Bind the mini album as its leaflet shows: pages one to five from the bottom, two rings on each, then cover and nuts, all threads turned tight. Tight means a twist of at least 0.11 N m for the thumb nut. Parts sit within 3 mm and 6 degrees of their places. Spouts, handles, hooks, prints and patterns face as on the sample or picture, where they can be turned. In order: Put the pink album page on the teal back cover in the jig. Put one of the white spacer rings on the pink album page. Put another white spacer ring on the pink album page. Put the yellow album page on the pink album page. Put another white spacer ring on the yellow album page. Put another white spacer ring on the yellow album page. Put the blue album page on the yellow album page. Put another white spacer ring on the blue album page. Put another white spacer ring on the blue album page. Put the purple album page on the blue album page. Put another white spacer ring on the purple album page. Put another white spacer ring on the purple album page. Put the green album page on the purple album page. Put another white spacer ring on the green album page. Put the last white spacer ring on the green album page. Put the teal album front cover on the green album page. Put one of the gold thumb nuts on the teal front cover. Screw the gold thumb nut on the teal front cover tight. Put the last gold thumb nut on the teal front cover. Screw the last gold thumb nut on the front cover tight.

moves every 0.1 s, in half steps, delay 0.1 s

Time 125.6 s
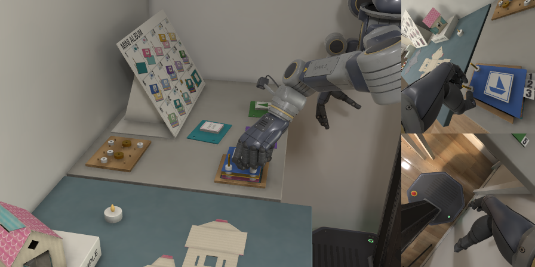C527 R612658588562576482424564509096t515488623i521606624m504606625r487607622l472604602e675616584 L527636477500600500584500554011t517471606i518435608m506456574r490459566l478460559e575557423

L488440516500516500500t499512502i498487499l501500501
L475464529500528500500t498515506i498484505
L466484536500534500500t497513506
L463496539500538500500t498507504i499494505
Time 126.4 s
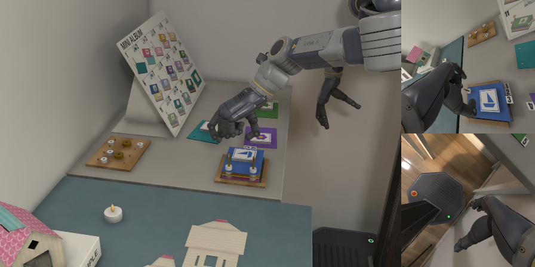C527 R612658588562576482424564509096t515488623i521606624m504606625r487607622l472604602e675616584 L514627491501600500600499510037t514489613i515418614m506456574r490460566l479460559e571548427

L464498539500538502500e484530500
L465500541500538500500
L464500539500538500500
L464498539500538502500
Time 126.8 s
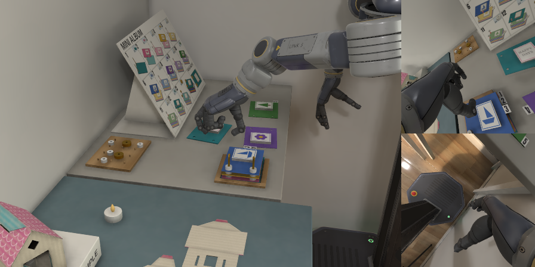C527 R612658588562576483424564509096t515488623i521606624m504606625r487607622l472604602e675616584 L506627500500600499598499481037t515488613i515418614m506456574r490460566l479460559e566551428

L468498538500538502500
L474498537500538500500e477504511
L486498536502540500500e485518506
L498498532502540500500e490520501
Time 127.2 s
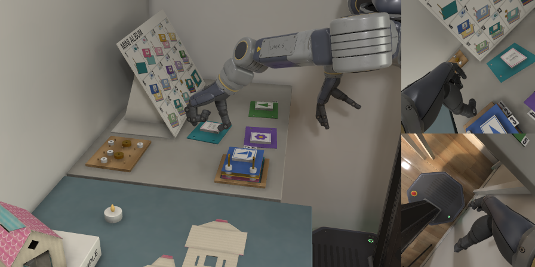C527 R612658588563576482424564508096t515488623i521606624m504606625r487607622l472604602e674616584 L500627508501600500588499453037t515488613i515418614m506456574r490460566l479460559e561552431

L510498529500538502500e492508503
L522500528500538502500
L535500526500538500500
L545498523500538500500
